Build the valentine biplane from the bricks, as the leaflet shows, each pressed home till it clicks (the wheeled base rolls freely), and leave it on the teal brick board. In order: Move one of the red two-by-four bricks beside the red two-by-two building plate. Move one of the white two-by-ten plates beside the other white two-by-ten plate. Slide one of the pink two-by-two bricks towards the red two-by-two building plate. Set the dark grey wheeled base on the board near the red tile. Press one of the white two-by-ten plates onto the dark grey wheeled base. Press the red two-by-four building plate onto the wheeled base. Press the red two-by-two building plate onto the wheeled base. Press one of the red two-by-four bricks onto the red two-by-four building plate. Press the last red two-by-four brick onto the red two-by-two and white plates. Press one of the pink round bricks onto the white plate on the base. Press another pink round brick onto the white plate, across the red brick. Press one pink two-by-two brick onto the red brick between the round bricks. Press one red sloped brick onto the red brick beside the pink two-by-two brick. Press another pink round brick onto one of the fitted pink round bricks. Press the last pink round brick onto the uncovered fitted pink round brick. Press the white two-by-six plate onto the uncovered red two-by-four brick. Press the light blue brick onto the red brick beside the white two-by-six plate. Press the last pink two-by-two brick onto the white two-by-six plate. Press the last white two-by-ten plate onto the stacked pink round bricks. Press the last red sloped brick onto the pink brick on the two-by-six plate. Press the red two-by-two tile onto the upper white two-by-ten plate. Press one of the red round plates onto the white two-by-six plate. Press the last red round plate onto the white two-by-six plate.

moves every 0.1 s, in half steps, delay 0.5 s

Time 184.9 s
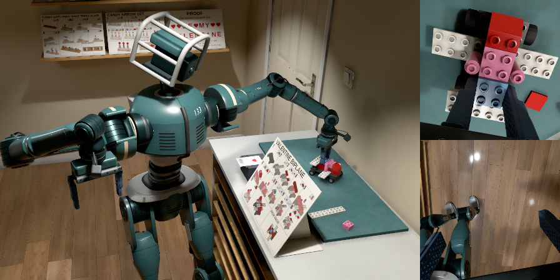C527 R426681511500600500415500448110e364659538 L635762707500600501434501425031e569670709

L500514500
L500522500
L500526500
L500524500
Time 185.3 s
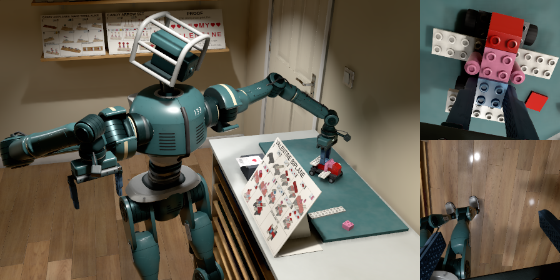C527 R426681511500600500415500448110e364659538 L635762707500600501434501425031e569670709

hold
L498514501
L498504501
L498502501
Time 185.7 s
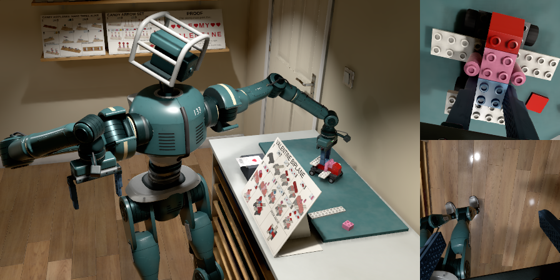C527 R425681511500600500415500448110e364659538 L635763707500600501434501425031e570671708

hold
hold
hold
hold
